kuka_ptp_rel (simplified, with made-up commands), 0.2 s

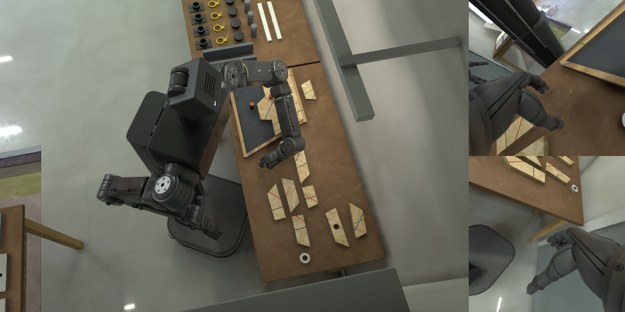R joints -60 4 -2 136 -2 -58 5, 130 -197 92, -32 0 -95, 95 0 -32, 81, tips 13 -10 103, 18 89 104, 3 90 105, -11 90 102, -24 88 86. L joints 33 45 -76 99 78 -73 -102, 291 168 64, 9 6 -99, 85 52 10, 63, tips 13 -1 105, 20 -77 105, 5 -77 105, -8 -34 56, -18 -33 50. Torso joints 927. Base. Camera 373 -447 1645, -15 35 -93, 95 32 -3

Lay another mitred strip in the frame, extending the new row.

L: PTP_REL {A1 8.20, A2 -8.49, A3 -8.08, A4 -7.70, A5 6.16, A6 2.86, A7 1.93}
L: GRIP(63.5)
